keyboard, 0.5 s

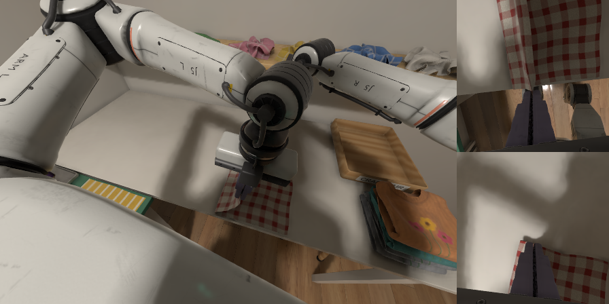R 115 348 427, -21 92 33, 94 29 -20, 2. L 31 347 167, -10 99 3, 95 10 -29, 2. Base. Head 24 49. Camera 1279, 0 76 65, 100 0 0

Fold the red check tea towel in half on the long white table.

R> d41 f38 s15 k2 e1 l2 x1 L> d43 f38 s14 i1 j2 x2
